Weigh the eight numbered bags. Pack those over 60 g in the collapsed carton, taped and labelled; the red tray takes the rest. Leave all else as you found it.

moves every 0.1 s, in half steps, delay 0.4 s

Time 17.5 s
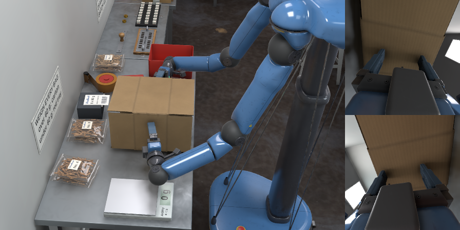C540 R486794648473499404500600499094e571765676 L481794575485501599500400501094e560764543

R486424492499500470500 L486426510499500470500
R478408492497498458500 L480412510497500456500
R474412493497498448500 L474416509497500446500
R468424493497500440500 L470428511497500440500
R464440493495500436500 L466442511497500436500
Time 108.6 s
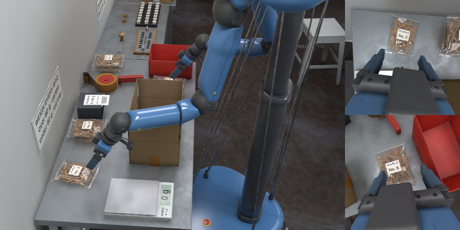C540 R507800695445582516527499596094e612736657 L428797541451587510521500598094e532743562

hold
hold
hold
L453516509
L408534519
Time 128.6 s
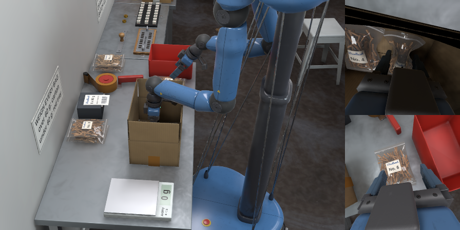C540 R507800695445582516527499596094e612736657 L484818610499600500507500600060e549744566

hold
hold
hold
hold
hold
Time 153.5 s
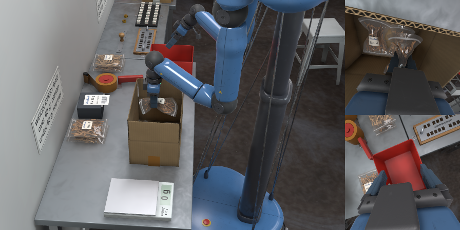C540 R501785741445582515526500596094e579744667 L484788610499600504507496600022e550744565

L500528500
L500508500500500500500
hold
hold
hold
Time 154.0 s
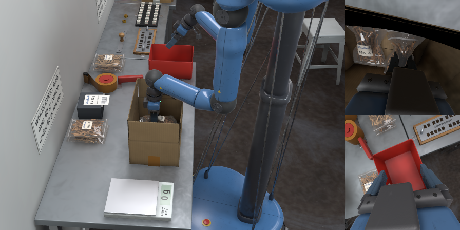C540 R501785741445582515526500596094e579744667 L484811610500600500507500600022e550744565

hold
hold
hold
hold
hold
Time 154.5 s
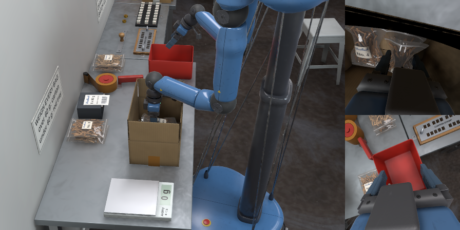C540 R501785741445582515526500596094e579744667 L484812610500600500507500600060e550744565

hold
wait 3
L500452500500500500510
L500406500
L500388500504500501500
L502388500508500501525
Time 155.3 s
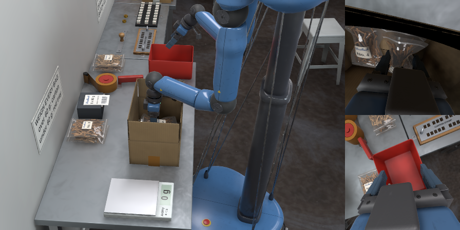C540 R501785741445582515526500596094e579744667 L484812610500600500507500600060e550744565

L502386500527500505500
L500380500550500509500
L502378498565500510500
R504498489499500496500 L502384498570500514500
R520502443495494483500 L500426500547500510500
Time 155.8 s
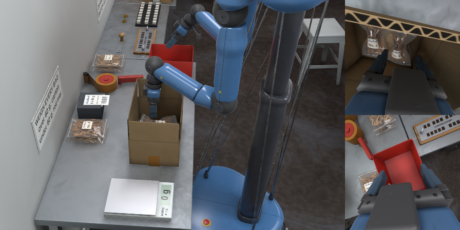C540 R501785741445582515526500596094e579744667 L484790610499600503507497600084e551744565

R535506394490490467500 L500474500
R533520372491488463500
R527534369492488467500 L500500500
R525542369493490475500
R527546371496494480500
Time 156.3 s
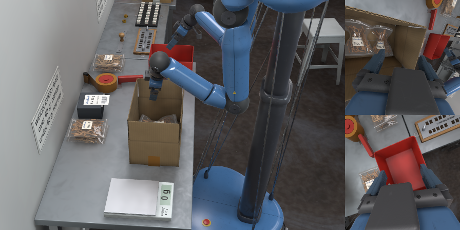C540 R503785736449585513525500597094e581744665 L484761610490585551510450586094e562743564

R532548374498496490500
R534544386
R521526429
R507510474
hold
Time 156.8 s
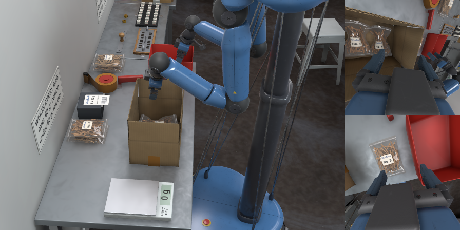C540 R511794701474596504516500599094e597741660 L484761610490585552510449585094e562743564

hold
hold
hold
hold
R463528509500496500500
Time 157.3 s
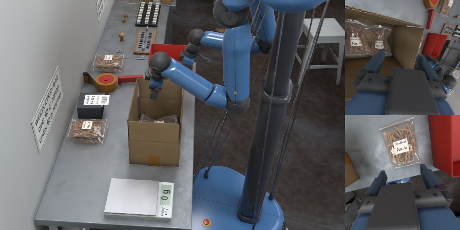C540 R516800685474597504515500599094e608738663 L484761610490585552510449585094e562743564

R426558516500492500500
R420570517500492500500
R437570514500494500500
R467568508
R492560501500498502460
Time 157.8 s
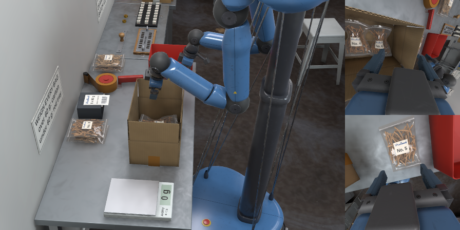C540 R513802686474597503514500599094e605739664 L485761610490585552510449585094e562743564

R502534500500500502460
R504510499500500500490
R502504500500500500490
R500504500500500500490
R500502500500500500490
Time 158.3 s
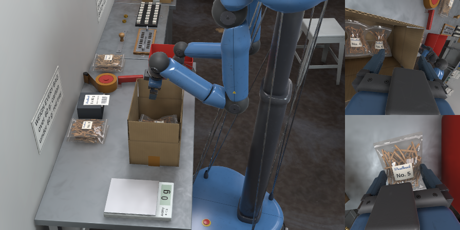C540 R499821689474597502509500600094e589743668 L484761610490585552510449585094e562743564

R502500500500500500490
R502500500500500500490
R502500500500500498490
R502500500500500500490
R500500500500500500490
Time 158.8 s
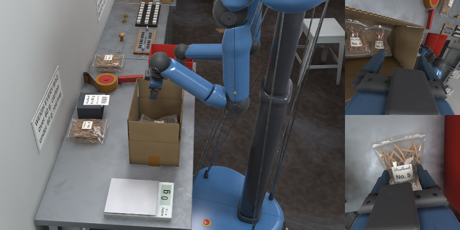C540 R499823688474596502509500600075e589743668 L484761610490585552510449585094e562743564

R500500500500500500490
R500500500500500500490
R500500500500500500490
R500500500500500500490
R500500500500500500490
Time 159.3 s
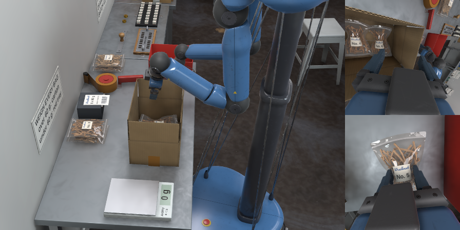C540 R500823688474597502509500600056e589743668 L484761610490585552510449585094e562743564

R500502502500500500490
R500502502500500500494
R500500500
hold
R502494500
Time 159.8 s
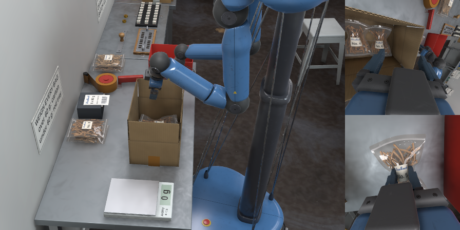C540 R499823688474596502509500600032e589743668 L484761610490585552510449585094e562743564

R508460499
R514422499
R516404499
R514426497
R506466499
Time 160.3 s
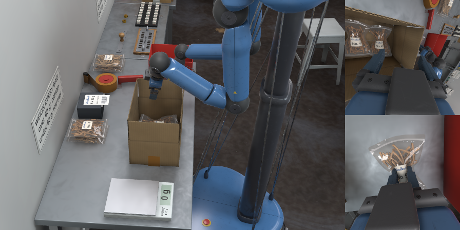C540 R500822688474596502509500600027e589743668 L484761610490585552510449585094e562743564

hold
hold
R500500500
hold
hold
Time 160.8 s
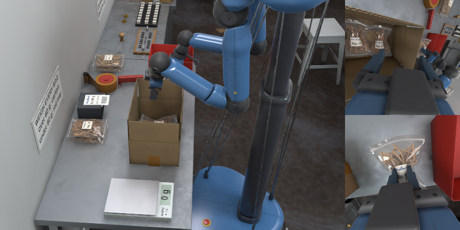C540 R503804688474596502509500600027e595742666 L484761610490585552510449585094e562743564

R500488502
R499480506
hold
R498496502
hold
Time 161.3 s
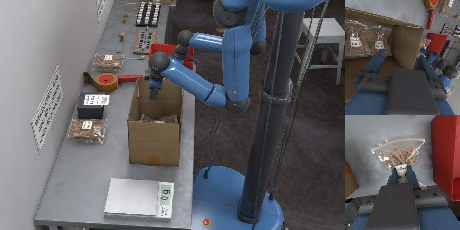C540 R503804688474596502509500600027e595742666 L484761610490585552510449585094e562743564

hold
hold
hold
hold
hold
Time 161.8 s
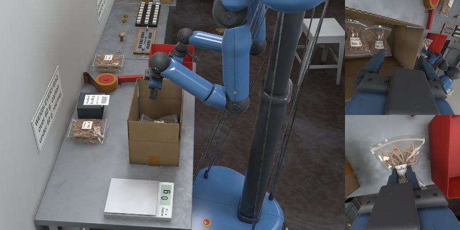C540 R503802689474596502509500600027e595742666 L484761610490585552510449585094e562743564

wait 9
R458470471500508498500 L484496479494500509500
R416440442502518498500 L466492458487500517500
R398428431502522498500 L456492449483502519500
R398430431500522498500 L454492448483502519500
R398432433500526498500 L458492447483500519500
R399432435500528500500 L460490448483500519500
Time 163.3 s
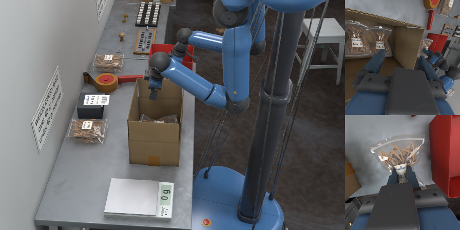C540 R500800687474597503512501599027e592743668 L483760608488586550511451586094e562743565

R399432437500532500500 L460488450484502521500
R399434437500538500500 L460488448484502521500
R399436435500544500500 L460490448483500519500
R400436433500544500500 L458490449483500519500
R411434423500528502500 L458490451483500519500
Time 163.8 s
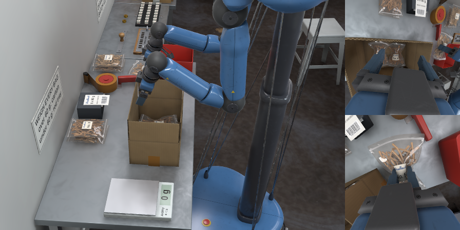C540 R472781668477597510534499594027e563743670 L471758594472589537520467592094e558743566

R421430413498510502500 L458488451484500521500
R436426404499502504500 L460488450484500521500
R448426408499500504500 L465488452483500519500
R471452442 L480492471490500512500
hold
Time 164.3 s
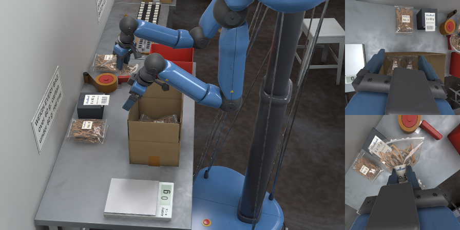C540 R445763650482597518565498576027e529730659 L460755580456587524525487596094e555744568

R500500502 L500500502
hold
hold
hold
hold
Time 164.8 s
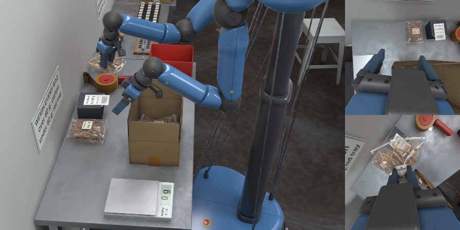C540 R433749631481597517566500575027e516717648 L452753571445582515527500596094e554744568

hold
hold
R500498502
hold
hold
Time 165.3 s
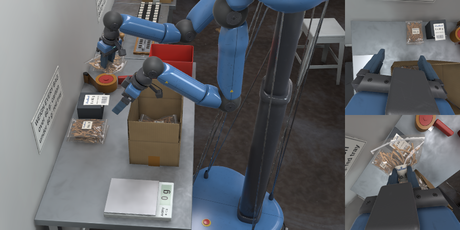C540 R433749632481597517566500576027e516718649 L452753571445582515526500596094e554744568

B500501501
B500504509
B501508521
B502514534
B502519546
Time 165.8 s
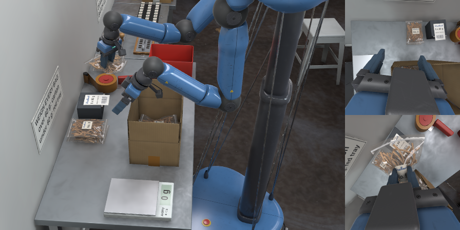C540 R433749632481597517565500576027e516718649 L452753571445582515526500596094e554744568

B502524556
B502527564
B502529570
B502530574
B502531575
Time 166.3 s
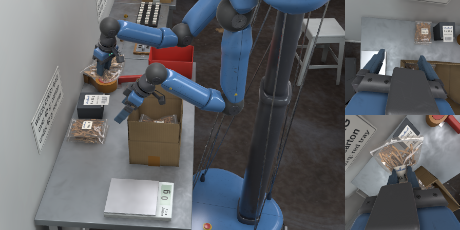C540 R430749613479597514558500582027e511718637 L455753554444582509517501599094e557744560

B502530574
B502528570
B502526565
B502523556
B501519546
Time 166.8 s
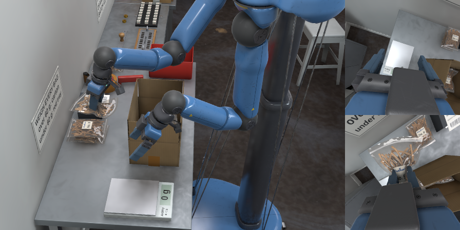C540 R431749557476597509534500594027e503717602 L471753507443582494490500600094e568744541

B501514535
B501509523
B501504510
hold
hold
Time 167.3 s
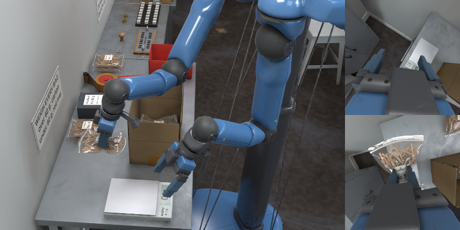C540 R445749511474597503512500599027e504717571 L495753471446582482468500595094e581744527

R516544512 B500500500
R538590519
R548608521
R548604521
R545604522
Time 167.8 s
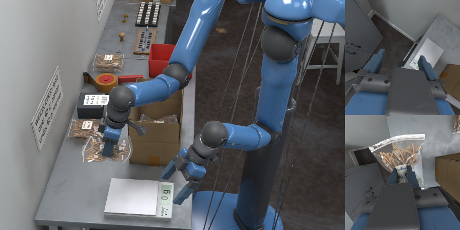C540 R448749504474597502508500600027e505718566 L500753466447582479464500593094e584744524

R539606521500502500500
R531608519
R522608513
R513592506
R504576500
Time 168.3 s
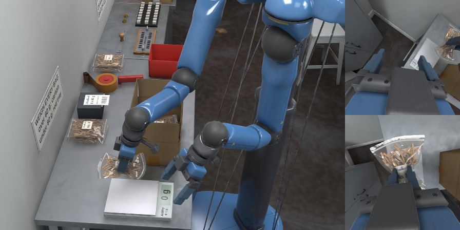C540 R460776509474597502507500600027e514729576 L500753465447582479464500593094e584744524

R501566498
R500560500498500499539
R502536501
R500510500
hold
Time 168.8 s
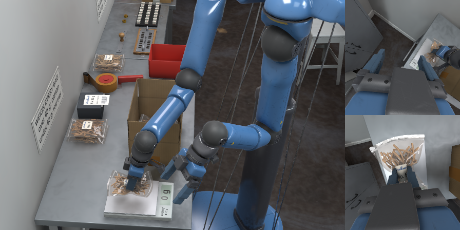C540 R464803512474597503508499600027e517731579 L500753466447582479464500593094e584744524

hold
hold
hold
hold
R500496500
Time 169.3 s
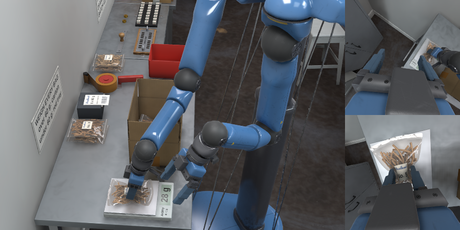C540 R464812512475597502508500600051e516730577 L500753466447582479464500593094e584744524

R500474500
R508452502501500498528
R541450507499500488500
R579462512498500477500
R606482516498500468500
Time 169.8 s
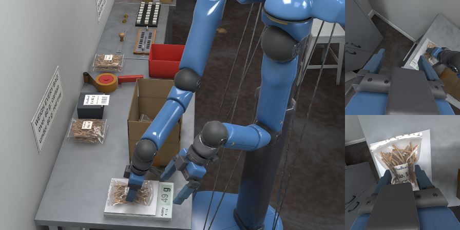C540 R464811512475597502508500600066e516730577 L500753466447582479464500593094e584744524

R615498516497500465500
R575504510499500475500
R527502504
hold
hold
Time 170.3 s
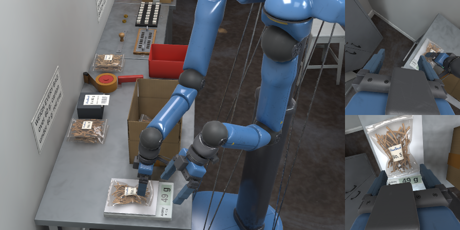C540 R479801514489599501508500600094e522735584 L500753466447582479464500593094e584744524

hold
hold
R503498499
hold
hold
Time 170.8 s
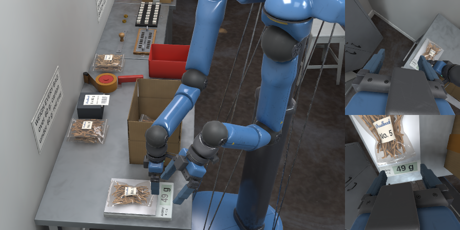C540 R489802515500600500508500600094e524736587 L500753466447582479464500593094e584744524

hold
R453504495501500512500
R408508493501500521500
R392508494502500523500
R393510492502500523500
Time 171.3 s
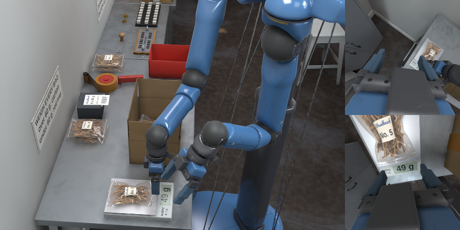C540 R489802515500600500508500600094e524736587 L500753466447582479464500593094e584744524

R408520493503500521500
R429532494502500519500
R461546498
R488550501
R499534502499500502500
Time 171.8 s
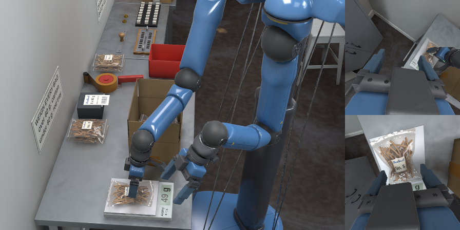C540 R465804513483598502508500600094e517732581 L500753466447582479464500593094e584744524

hold
hold
R502500501500500500490
R502500501500500500490
R500500500500500500490
